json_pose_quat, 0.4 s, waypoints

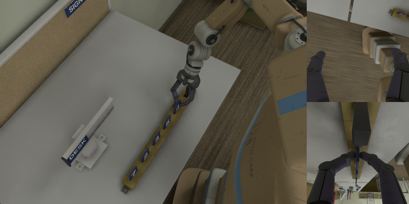R 322 -303 62, 13 48 -87, -96 27 0, 4, tips 0 -11 146, 0 10 147. L 342 325 467, 0 0 -100, 0 -100 0, 126, tips 0 75 146, 0 -74 147. Base. Camera 249 274 1127, 14 -45 -88, -96 -28 -1
{"right": {"position": [0.322, -0.303, 0.062], "rotation": [0.205, -0.582, 0.771, 0.157], "gripper": 0.004, "thumb": [0.000, -0.011, 0.146], "index": [0.000, 0.010, 0.147]}, "left": {"position": [0.342, 0.325, 0.467], "rotation": [0.000, 1.000, 0.000, -0.001], "gripper": 0.126, "thumb": [0.000, 0.075, 0.146], "index": [0.000, -0.074, 0.147]}, "base": [0.000, 0.000, 0.000]}

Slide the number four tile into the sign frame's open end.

{"right": {"position": [0.322, -0.303, 0.065], "gripper": 0.000, "thumb": [0.000, 0.012, 0.133], "index": [0.000, -0.024, 0.125]}, "left": {"position": [0.343, 0.325, 0.467]}}
